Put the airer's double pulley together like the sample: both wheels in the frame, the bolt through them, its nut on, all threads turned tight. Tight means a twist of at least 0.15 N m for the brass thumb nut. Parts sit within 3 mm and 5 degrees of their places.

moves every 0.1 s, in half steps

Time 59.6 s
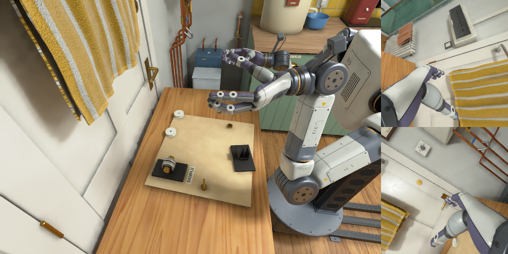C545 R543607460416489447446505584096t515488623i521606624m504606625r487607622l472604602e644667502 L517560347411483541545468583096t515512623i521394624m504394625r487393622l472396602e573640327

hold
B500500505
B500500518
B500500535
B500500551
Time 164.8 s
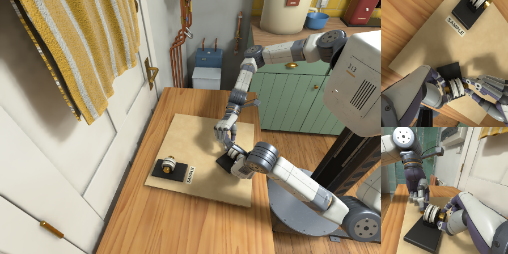C545 R534664383504577437430457443012t514528624i515565626m506543574r490540566l479539559e579628502 L542665369521551584546419538010t515472624i515437625m507456574r490460565l478461559e613655306

R491498494540500453500t502518495i502484495l501500497 L506494505453500558500m500500497r500500497
R492498493541500452500m500500497r500500497 L508496507453500558500m500500497r500500497l501499498
R492500493541500452500t502518494i502483494m500500497r500500497l501501498 L508496507452500556500t501483495m500500497l501499498
R492500493541500452500i503483495m500500497r500500497l501501498 L508498507452500556500i502515495m500500497r500500497l500500498e512500486
R492502493540500453500m500500497r500500497l500500498 L508500507452500556500m500500497l500500498e512502489
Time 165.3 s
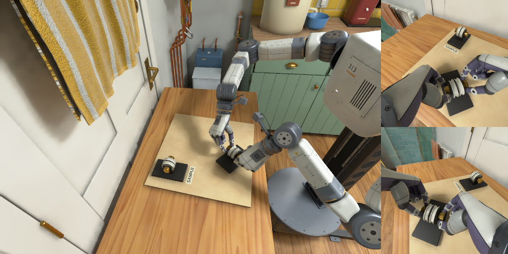C545 R533665383542584467423515438009t515530624i515563625m507544569r490540561l479540555e566616489 L543664370483584552575477562009t516471624i516438625m507456569r491460560l479460555e617655301

R492504493541500454500m500500497r500500497l500500498 L508502507452500556500m500500497r500500497l500500498e512504493
R494504495541498454500 L508504507454500555500e514508499
R494506495540498453500i502482494m500500497r500501498l500501498 L508506507453500558500m500500497r499499498l500499498e516512501
R494506495540500453500 L508508507453500558500e512512503
R494508495540500453500 L508510507452500556500e511512504
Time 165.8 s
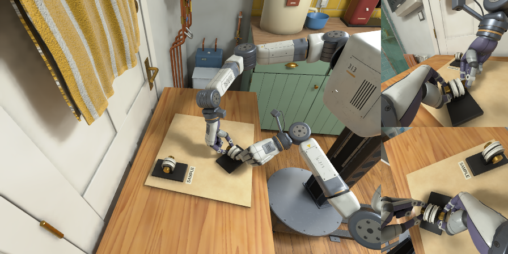C545 R533665382575566494440563451009t515530624i515563626m507544565r490541558l479541552e558611466 L543664370441578518571540558009t516471624i515438625m507456564r490459557l479459552e621657301

R494508495540500453500t502517495m500501498r499501499l500501499 L506512505452498556500t500482495m500499498r500499499l500499499e509510506
R495510496536500458500t501509498i501491498m500501499r500500499 L505512504457500552500t500491498i501508498m500500499e505506506
R496508498531500464500t500501500i500501500m500500501r500500501l500500501 L502510503465500544500t500501500i500501500m500500501r500500501l500501500
R497504500515498484500t500498500i500502500r500500501l500499501 Lt500503500i500499500r500501501l500501501
R498500501498500504500t500496500i500504500 L496502498504500495500t500504500i500497500
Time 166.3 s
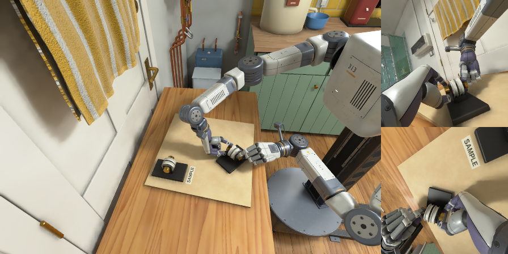C545 R533665382592538508465589471012t515528624i515565626m507544564r490541558l478541552e558611438 L544664371415552498547579539012t516473624i515436626m507456564r490459557l478459551e622658302

R499496506482500526500i500504500 L493498498523500470500
R503494508469500538500 L493494498538500454500e496494495
R506492505462500546500i500502500m500499503r500500502l501500502 L494494495545500446500t500499500i500498500m500500502r500500502l501501503
R506494505460502547500m500499506r500499504l501499504e508500624 L492494493545500444500t500499500l501501504
R505492504459502548500m500500506r500500504e518502617 L491496492547500442500m500500502
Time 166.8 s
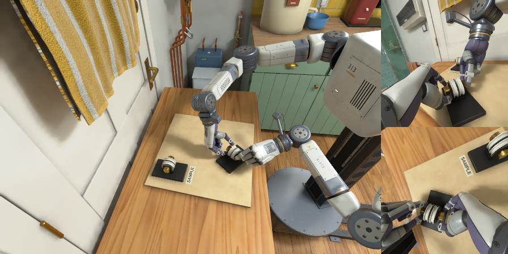C545 R533665382575566495440565452016t515525624i515570626m507543568r490541560l479540554e558610464 L543665370439578517570542557015t515474624i515433626m507456566r490459559l479460554e621657301

R506494505460500547500m500500503r500500504l500500503 L492496493547500442500m499499503r500500502
R508496507460500547500i500499499m500500502r500500503l500500502 L492498493547500442500m500500502l500500502
R509496506459500546500m499500502l500500502 L492502493547500442500m500500502r500500502
R509496506459500546500r500500502 L492504493547500442500m500500502r500500502e482492503
R508498507460500547500m500500502l500500501 L492504493547500442500m500500502e481490504
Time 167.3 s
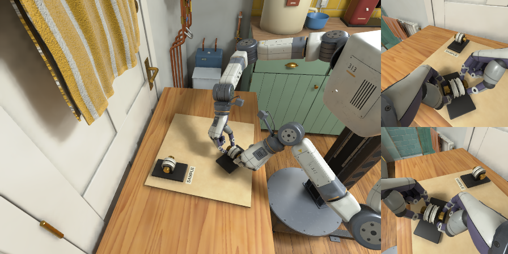C545 R533664382546584472424521438016t515525624i515569625m506543572r490541564l478540558e566615488 L543665370477585548577485563015t515474624i515432626m507455568r490459562l478460557e618655301

R506500505460500547500m500501502 L492504493545500444500
R506502505459500546500 L492504493548500444500m500501501
R509504506459500546500l501499501 L494506495548502444500
R509504506460500547500 L494508495547502442500
R508502504464500542500t500505500i500496500 L495508496543500448500t500496500i500506500m499500504r500500503l501501502
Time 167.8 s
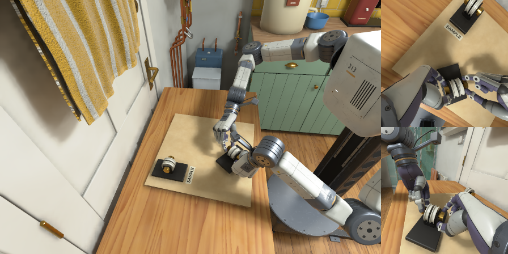C545 R534664383508580440428463441017t515525624i515569625m506544574r490541566l479539560e579626502 L542665369518556581551424541015t515474624i515432626m507456570r490459563l478460557e614654305

R505504504471500534500 L496508498534500459500
R501504502480500523500 L499506498522500473500t500496500i500506499m500500503
Rt500504500i500496500 L500504500510500487500t500499500i500503499
Rt500503499 Lt500493498i501508498m500500499l500499500
Rt501509497i501491497m500500497r500500498l500500498 L500500500t501486496i502514496m500500497r500500497l500499498
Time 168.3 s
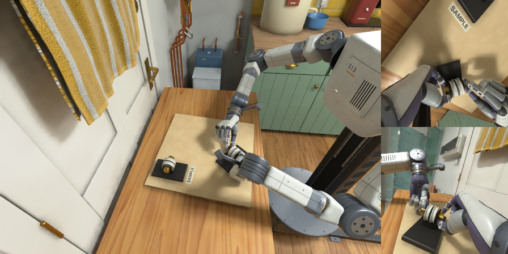C545 R534664383495570429437443448011t515529625i515566626m506544574r490541566l479539560e586636504 L542665369528535589532409526011t515473624i515437625m506457574r490460566l479461559e611655308

Rt501516495i502485495r500500497 Lt502482494i503517494l501500497
Rm500500497l501500497 Lt502483495m500500497r500500497l501500497
Rt501516495i502485495m500500497r500500497 Li503517494m500500497r500500497l501500498
Rm500500497r500500497l501501497 Lm500500497r500500497l500500498
R500500500504500495500m500500497r500500497 L500498500495500506500m500500497r500500497l500500498
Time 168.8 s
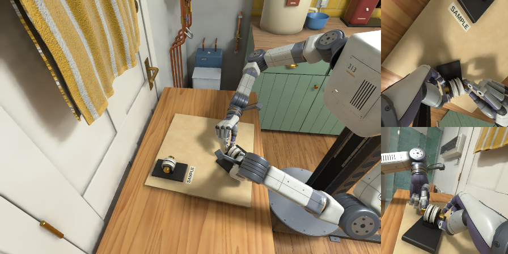C545 R534665383495570429436443448009t515530624i515564625m506544569r490540561l479539556e586636504 L542665369528536589532409526009t515471624i516438625m506456569r490460561l479461555e611655308

R499498498512500486500m500500497r500500497l500500498 L501496502486500518500
R495496496522500473500m500500497r500500497l500500498 L504494502472500533500t502483495m500500497r500499497l500499498
R494498495532500463500 L505492504462500546500
R491498494539500456500t502516495m500500497r499501498l500501498 L505492504455500554500t501483495m500500497l500499498
R491500494540500453500 L506494505454500555500m500500497r499499499
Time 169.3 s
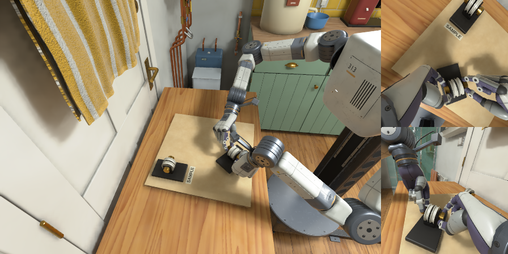C545 R534665383510581442427466441009t515530624i515564624m506544566r491540558l479540553e575621500 L542665369515559579554428544009t516472624i516438625m507456566r491459557l479460553e614654304

R491500494540500453500 L508498507452500556500
R492502496540500453500i502486496m500501499r500501499l500501499 L508496507452500556500
R492504493541500452500 L509498506452500556500m500499499r500499499l500499499
R492504493540500453500 L508500507455500556500
R491506494541500452500r500502499 L508502507453500558500e514506492
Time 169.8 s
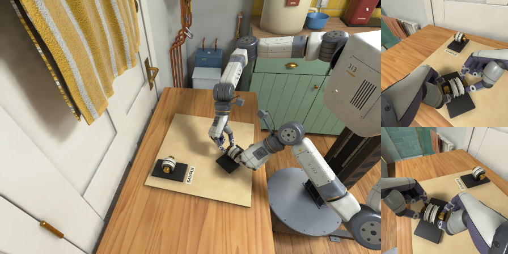C545 R533664382549583473425525439010t515530624i515564625m506545563r490542556l478541551e563610485 L543664370474585545577490563009t516471624i516438625m507455562r490458556l478459551e618655301

R491508494540500453500 L508504507454500555500e514506495
R492508493540500453500 L508506507452500556500e512508499
R494510495540500453500 L506508505452500556500e514512502
R494510495540500453500 L506510505453500558500e512512503
R494512495540500453500 L505510504453500558500e511510504
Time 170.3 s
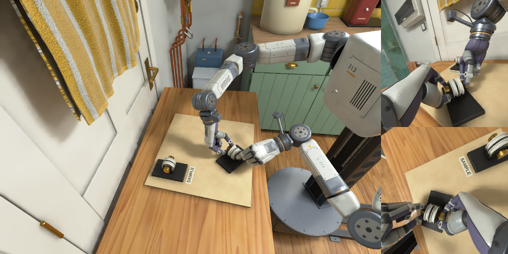C545 R533665382577563495442567453010t515530624i515563625m506545563r490543556l478541551e557608460 L544664371437576515569546555009t516471624i516438625m507455562r490457556l478458551e621657301

R495512496538498457500t500508498i501493498 L505510504457500552500t500491498i501509498e506508505
R496510498531498464500t500501500i500499500 L504510502464500542500t501500500i500501500e504504505
Rt500498500i500502500 Lt500502500i500498500
R501502502496500505500t500498500i500503500 L499504498504500495500t500504500i500497499
R502498506480500527500 L495498496524498469500
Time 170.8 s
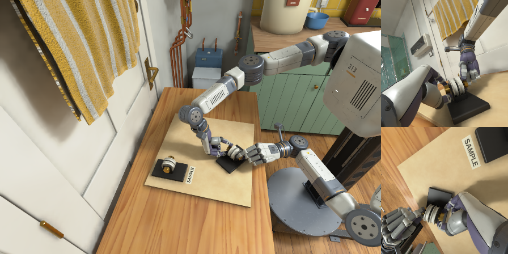C545 R532666382592538508465589471013t515527624i515565625m506545563r490543556l478541551e558610440 L544665371415553498548579538012t516473624i516435626m507455562r490457556l478458551e622658301

R503494508470500540500i500501500 L492494496538498454500t500501500e496496495
R505492504464500545500 L492492496545500446500i500498500m500501503r500501502l500501501e491490494
R507492502460500547500t500499499m500499502r500499501l500499501 L492494493547500442500t499500500m500501506r500503503e488488494
R505492504460502547500t500499500m500499503r500499502 L491494492547500442500l500501501e488490497
R506494505459502546500l500500502 L491496492547500442500m500500505r500502503l501501505e486490498
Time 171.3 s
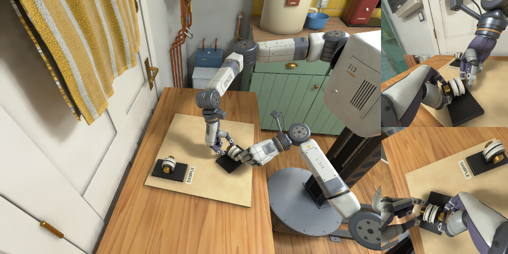C545 R533665382569572490435556448015t515525624i515566625m507544565r490542557l478540552e558608470 L543665370448582524574529560015t515475624i515432625m507456567r490460559l478459552e621656300

R508496507459500546500 L492498493545500444500m500501503r500499505e486490498
R509496506460500547500i500501500m500500502r500500502l501500502 L492502493547500442500m500500502e484490502
R508496504460500547500i500502501m500501504r500498503l500500503 L492504493547500442500m500500502r500499503l500500502e485492504
R508498504460500547500r500499503l501498505 L492504493547500442500m500500502r500500502l500500502
R508500507460500547500m500501504 L492504493547500442500m500500502r500500502
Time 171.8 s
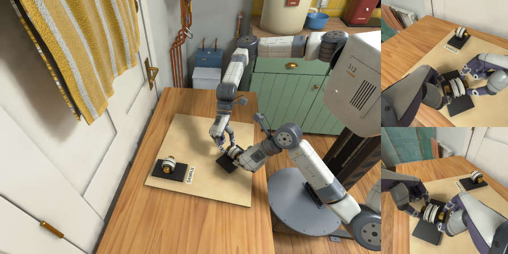C545 R533665383536586463422505437017t515525624i515568625m507545569r490541561l478540556e567612492 L543665369490581558573467559015t515475624i516432625m507457571r490460564l478460557e617654301

R508500507460500547500r500500502l501499503 L492506493547500442500m500500502
R508502507459500546500r500500502 L494506495548500444500r500500501l500500501
R509504506458500547500m500500502r500500502l500500501 L494508495547500442500
R508504504464500542500t500505500i500494500m500499503r500499504l500500501 L496508498542502449500t500496500i500504500m499500501r500500501l501501501
R505504504472500536500r500499503 L496508498534502459500
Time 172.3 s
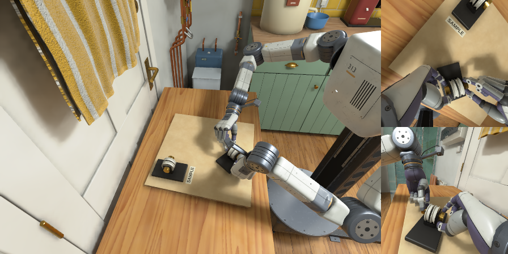C545 R534664383502576435431454444015t515526624i515567626m507544573r490541564l479539559e581628503 L542665369523548585543417535014t515474624i516433625m507457573r490460566l478461559e613654306

Rt500505500i500494500 L499504498517500480500t500496500i500504500
R497502500504500495500t500501500i500497500 L502500499494500505500t500501500i500504500
R495500496519500476500t500506498i501491497m500500499r500500499l500500499 L503494500474500529500i500504500
R492498493531500462500t501513496i502485495m500500497r500500497l501500497 L504492502462500546500t500498500i499501500
R492500493538502454500t502517495i503482494 L506492505455500554500t501491498i501506498m500499499r500500499l500500499
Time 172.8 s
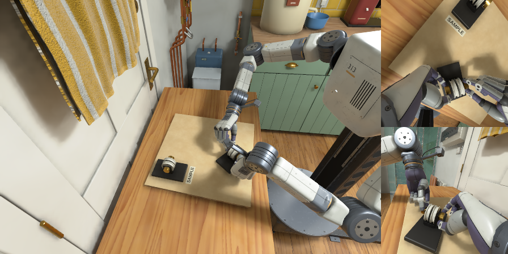C545 R534664383504577436430457443010t515529624i515563626m507544574r490540565l479539559e577623502 L542665369522551583546419538012t515474624i516437626m506457574r490460566l479461560e613654305

R492500496541502452500m500500497r500500497l501501497 L508494507453500558500t502484496i502512496m500500497r500500497l500500497
R492500496541500452500t502518495m500500497r500500497l501500497 L508496507453500558500t501482495i502516494l501500497
R494502495540498453500t501518495m500500497r500500497l500500498 L508496507455500556500m500500497r500500497
R492502493540498453500m500500497r500500497l500500498 L508498507454500555500m500500497r500500497l501499497
R492504493540500453500 L508498507452500556500t501483495i503515495m500500497e512500489
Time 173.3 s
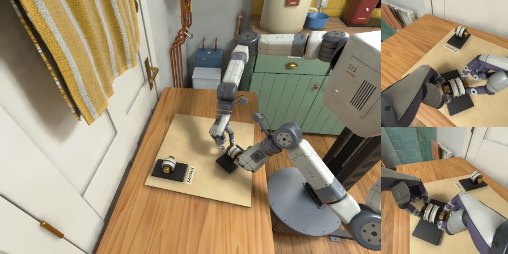C545 R533665382542585468423515438009t516529624i516563625m507544568r491540560l479539554e564607488 L543665370483584552576478561009t515471624i515438625m506456570r490460562l480461556e618655301

R494504495540500453500m500500497r500501497l500501498 L508500507454500555500m500500497r500500497l500500498e510502493
R494506495540500453500 L508502507453500558500m500500497r500500497l500500498e513506498
R494506495541500452500m500500497l500501498 L508504507453500558500e514512502
R494508495540500453500m500500497r499501499 L508504507453500558500m500500497r500499498l500499498e512512503
R494508495540500453500 L506508508453500558500e511512504
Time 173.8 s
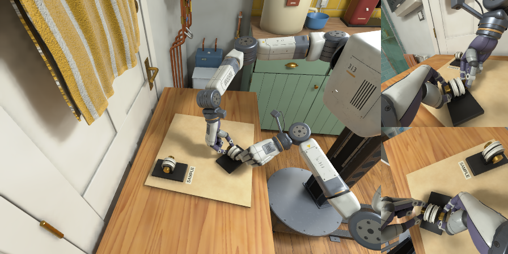C545 R533665382572569491437559449009t515529624i516563625m507544564r491541557l479541552e557604465 L544664370445581521573534559009t516471624i516438625m506456566r491460559l479460553e620656300

R495510496540500453500 L505508506453500558500e509510506
R496508498536500458500t501509498i501492498 L505508506458500551500t500492498i501508498e505508506
R496508498529498466500t501500500i500501500m500500501r501500500 L504508505464500542500t500501500i500501500m500500501r500501501l500500501e502504506
R498504501t501498500i500502500 L501506502481500522500t500502500i500498500
R501500502498500504500t501496500i500504500 L497500500504500495500t500503500i500498500
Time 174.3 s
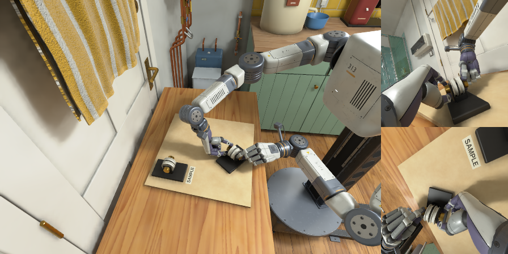C545 R533666382592539508465589471012t514527625i516564626m507544563r490541557l478541551e558608438 L544665370415553497548579538010t516472624i516436626m506456564r491460558l479460552e622658302

R501496504482500526500t501496500i500504500 L496496498526500471500
R502492506469500538500 L493492498538500454500t500501500
R505492506462500546500t500500499i500502500m500499504r499499502l500499503 L492494493545500446500i500498500m500500502r500500502l501501502e491490494
R506492505460502547500t500501500m500500506r499499506 L492494493545500444500i499498500l500501504e485488494
R505492504459502548500m499500506l500499506 L491496492547500442500i499498500m500502504e485488496
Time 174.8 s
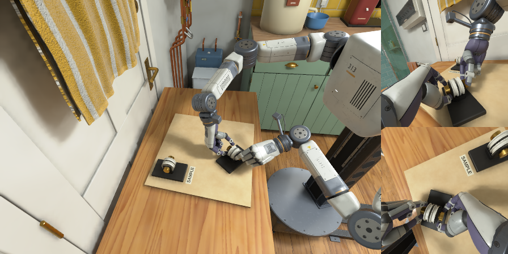C545 R533665382578563498443569454017t515524624i516568626m507543566r490541558l478540553e557604464 L543665370436575514568547556014t516474624i516434626m506456566r491460560l479460554e621657300

R506492505460500547500i499501500m499500506 L492496493547500442500m500502504r500500502l500500503e487490500
R508494507460500547500m500499504r500500502l501500504 L492498493547500442500e487488500
R509496506460500547500m500500502r500500502 L492500493545500444500m500500502r500500502e486490501
R508498504459500546500m500500502r500500502 L491502492547500442500r500500502l500500501e485492504
R508500507459500546500r500500502l500500501 L492504493547500442500t499500501m500499501e486494508
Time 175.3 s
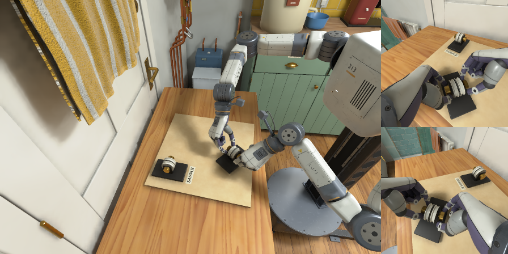C545 R533665382543585469423516438017t515525625i515570626m506543573r490540564l479539559e564606488 L543665369482584551576479562014t515475624i515432626m506458571r491460563l479461558e618654300

R506500505460500547500 L492504493547500442500m500499501r499500502
R509502506460500547500r500500501 L494506495547500442500m500499501
R510502503459500546500m500501500 L494508495548500444500t500499500m500499501
R508502504461500544500 L495508496545500446500t501499499m500499501
R506504505466500541500t499506500i500494500 L495508496542500449500t500492499i500506500m500499503r500500501l501500501
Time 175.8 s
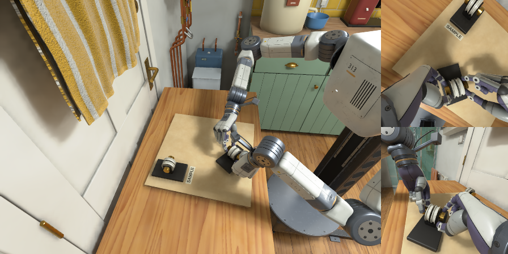C545 R534664382508580440428464441017t515524625i515570626m506543574r490540566l479539560e576620502 L542665369518556581551425542015t515475625i515432626m506457572r490460565l478461558e614654305

R502506506471500534500 L496508498535500456500t500498500
R499504506479502526500t500506500i501494500 L499506498524500472500i500506500
Rt500505500i500499500 L499504498512500486500t501498499
Rt501505498i501492498 Lt501490498i501507498m500500499
Rt501511496i502485495m500500497r500500497l500500498 L500500500t502484496i502512496m500500497r500500497l500500498
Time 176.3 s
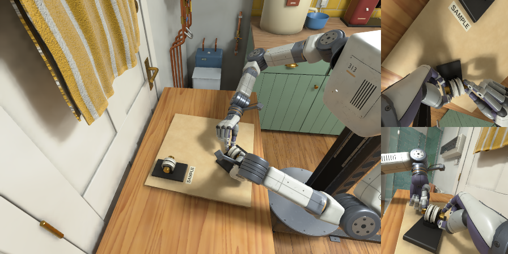C545 R535664383494570429436443448010t515530625i515566626m506544574r490540566l479539560e586635504 L542665369528535589532409526011t515473625i515437626m506457574r490460566l479461559e612654308

Rt501517494i503480493 Lt502480494i503517493
Rm500500497r500500497l501500497 L499500498497500502500i503517494m500500497r500500497l501500497
R499500498507500492500m500500497r500500497 L500498500490500513500t502481494i503517494m500500497r500500497
R498498497516500481500m500500497l501501498 L500496500481500524500m500500497l501499498
R494498495526500468500m500500497r500500497l500500498 L503494500469500538500m500500497r500500497l500500498
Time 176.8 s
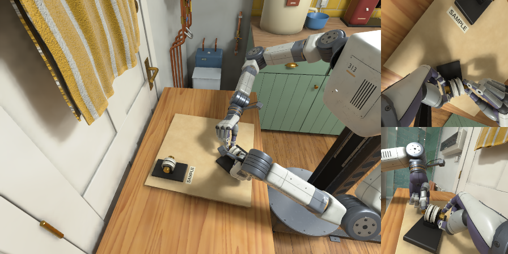C545 R534664383498574433433449446009t515530624i516564625m506544569r490540561l479540556e582631504 L542665369525544587539414532009t515471624i516438625m506456569r490460561l479460556e612654307

R494498495533500460500e433394478 L504492502459500548500
R491500494538500457500i502483495m500500497r500501497l500500498e433392460 L505492504454500555500m500500497r500499497l500500498
R491500494539500456500e443410450 L506494505453500558500
R491500494538500454500m500500497r500501498l500501498e452426446 L506496505453500558500m500500497r500499498l500499498
R492502493538500454500 L506498505454500555500
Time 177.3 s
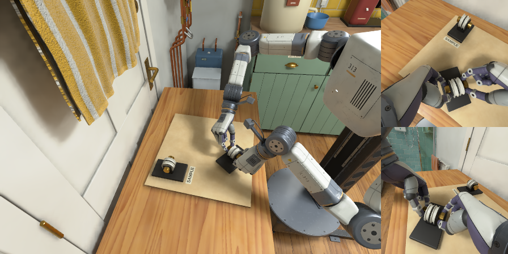C545 R534664382528586457422494438009t515530624i515563625m507544565r490541558l479540553e567607494 L543665370495578562570458557009t515471624i517438625m507456565r490459558l479460553e616654301

R492504493538498454500m500501498r500501498l500501498 L508498507454500555500
R492506493538498454500 L508500507453500558500m500499498r500499499l500499499
R492506493538500454500 L508500507453500558500e512506493
R492506493538500454500i503484495m500500499r499502500l500501499 L506502505454500555500e512506496
R492508493538500454500 L506504505452500556500i502518494r499498499e513508500
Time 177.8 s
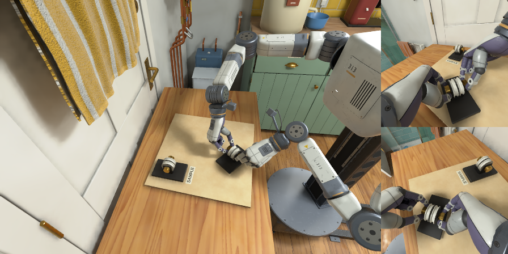C545 R533664382559579481428540443010t515530624i515563625m507545563r490542556l478541551e559602476 L543664370458585532577515562009t515471624i517438626m507455563r490459556l478459551e619655300

R494508495538500457500 L506506505453500558500e512510503
R494510495538500457500 L506508505453500558500e511510504
R494510495538498457500t501515496i501487496 L505508504455500556500t501486496i501515495e508510504
R496510495531498462500t500506499i500495499 L505508504460500547500t500495499i500506499e505508506
R498508497524500472500t500499500i500501500 L504508502470500537500t500501500i501499500e501504504
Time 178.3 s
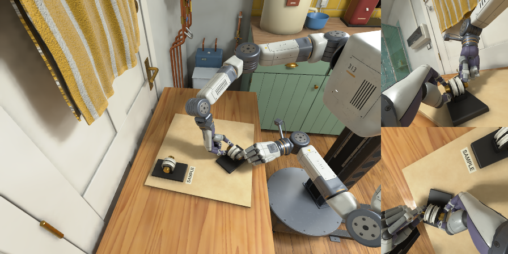C545 R533665381587550504455581463011t515528625i515563625m507545562r490544556l478542551e556604449 L544665371419558501553573542009t516470624i515437626m507455562r490457556l478458551e622658301

R500504500507500492500t500498500i500503500 L500504500491500512500t500503500i501498500
R501500502491500512500t500496499i500505500 L496498498512500486500t500505500i501497499
R504496505477500530500 L492492496530500463500
R504494505467500540500t501498500 L492492493540500450500t500501500i500497500m500500502r500501501l500501501
R506492505464500545500t501500500i500501500m500499504r500499502l500499501e506482615 L492494493545500444500i499498500m500501505r500502504l500500503e491490494
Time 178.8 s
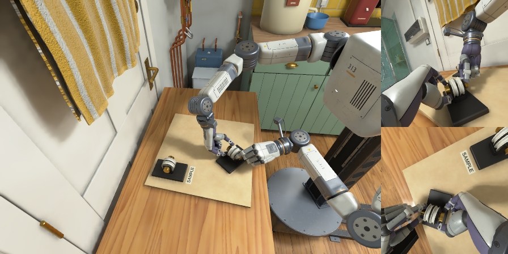C545 R533665382580560499446572456018t515524624i516568625m507545562r490544556l478542551e556603458 L543665370428569508563560550016t516475624i517433625m507455563r490457556l478459551e622658301

R506492505462500546500t500501500i500501500m500498507r501497504l501498505e513486608 L492496493547498442500m500501505l500500503e486488495
R506494505461502544500m500498507r500499504l501498504 L492496493547498442500t499500500i499500500m500500506l501501503e485486496
R506496505461500544500m500500506r500499506l501499506 L492498493547500442500m500500505r500500502e486488498
R506498505462500543500m500501505r500499505 L492500493547500442500m500500502r500500502l500500502e486490498
R506498505464500545500l500499504 L492502493547500442500m500500501r500500502l500500502
